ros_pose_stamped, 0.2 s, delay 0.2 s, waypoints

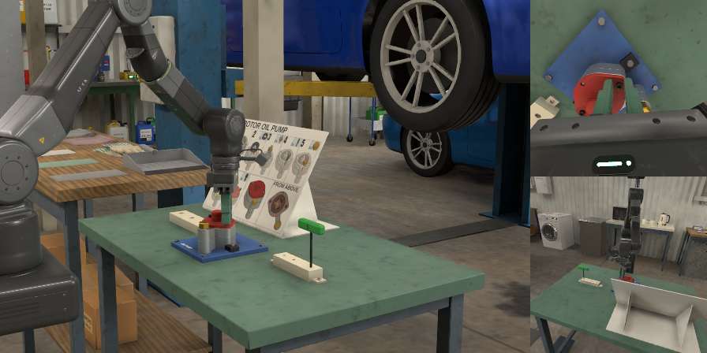R 599 126 885, 0 0 -100, -57 -82 0, 16. Base. Camera -172 -1338 1298, 51 84 -19, 86 -52 -1
pose: {position: {x: 0.5988, y: 0.1257, z: 0.8853}, orientation: {x: 0.954, y: -0.299, z: -0.001, w: 0.001}}
gripper: {position: 0.0156}
base: {forward: 0.0000, left: 0.0000, turn_left: 0.000}

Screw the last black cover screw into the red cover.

pose: {position: {x: 0.5987, y: 0.1254, z: 0.8852}, orientation: {x: 0.997, y: -0.083, z: -0.001, w: -0.001}}
base: {forward: 0.0001, left: 0.0002, turn_left: 0.000}
